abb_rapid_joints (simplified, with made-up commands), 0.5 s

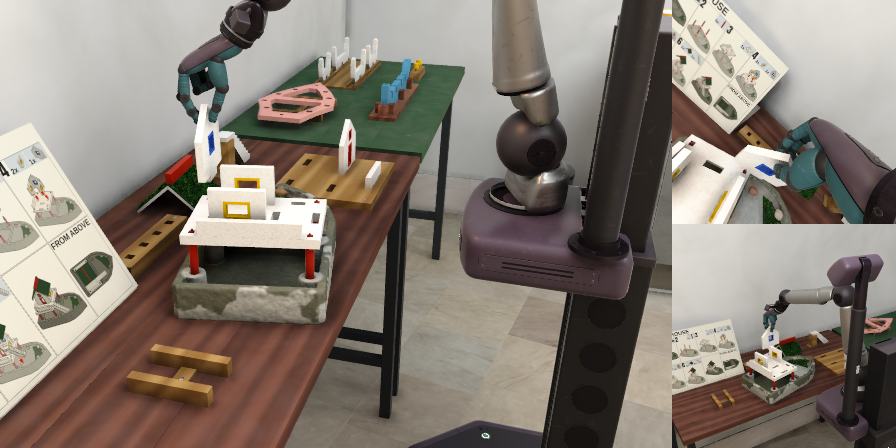R joints -22 16 -8 89 0 38 3, 589 153 282, 0 0 -100, 98 20 0, 7, tips 15 36 124, 23 58 125, 6 58 125, -10 42 56, -22 42 51. Torso joints 645. Camera 50 1208 635, 25 -87 -43, -96 -29 1
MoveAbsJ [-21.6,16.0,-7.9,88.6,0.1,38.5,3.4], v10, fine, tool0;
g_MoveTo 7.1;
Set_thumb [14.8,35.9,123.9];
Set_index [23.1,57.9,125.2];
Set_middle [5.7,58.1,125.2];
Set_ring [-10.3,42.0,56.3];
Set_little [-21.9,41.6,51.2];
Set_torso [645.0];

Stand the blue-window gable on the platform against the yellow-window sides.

MoveAbsJ [-31.4,17.3,-8.1,89.1,-7.5,37.6,16.0], v150, fine, tool0;
g_MoveTo 0.0;
Set_thumb [14.8,48.9,118.9];
Set_index [22.7,51.0,123.1];
Set_middle [5.7,51.1,121.2];
Set_ring [-10.5,42.2,56.2];
Set_little [-21.2,40.8,51.6];
